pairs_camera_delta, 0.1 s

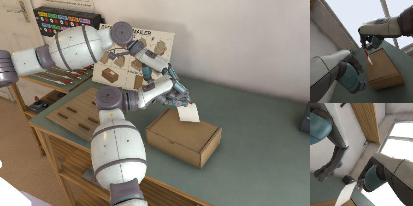R 102 -10 863, 80 38 47, 57 -72 -40, 0, tips 22 47 153, 26 63 155, 9 56 78. L 28 -48 985, 23 82 52, -89 -4 46, 30, tips 21 -32 153, 30 -83 154, 6 -83 154. Base. Camera 710, -6 -80 -59

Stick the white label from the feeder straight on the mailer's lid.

R: position x=+7 y=-8 z=+2 rotation rx=+0.5 ry=-0.1 rz=+0.1 grip=+1 thumb thumb_x=+3 thumb_y=+7 thumb_z=-2 index index_x=+1 index_y=-6 index_z=-2 middle middle_x=+0 middle_y=+0 middle_z=+0 | L: position x=+0 y=+0 z=+0 grip=+1 thumb thumb_x=+0 thumb_y=+0 thumb_z=+0 middle middle_x=+0 middle_y=+0 middle_z=+0 | base forward=+0 left=+0 turn_left=+0.0
